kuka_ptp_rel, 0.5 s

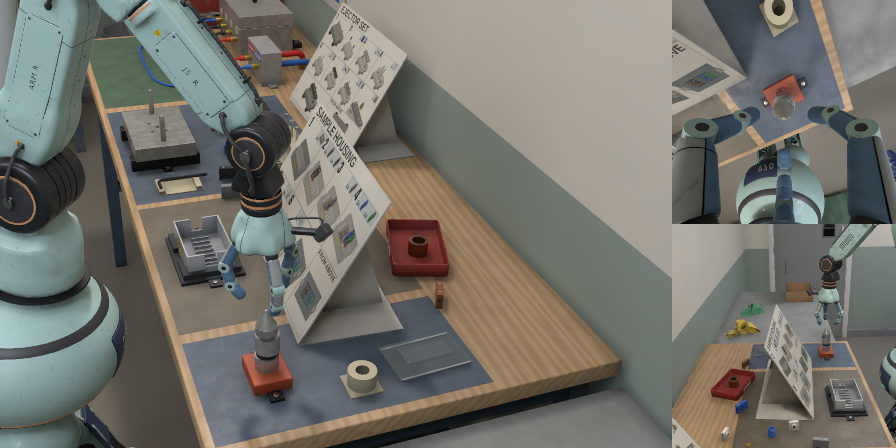R joints 30 6 128 5 39 110, 309 -176 1020, 3 -1 -100, -79 -61 -1, 62, tips 0 -39 146, 34 19 147, -34 20 146. Torso joints 300. Base. Camera 120 -1218 1784, 23 82 -52, 97 -25 3

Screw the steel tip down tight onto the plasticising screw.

PTP_REL {A1 0.88, A2 -17.58, A3 6.44, A4 1.26, A5 -6.08, A6 -1.27}
GRIP(62.5)
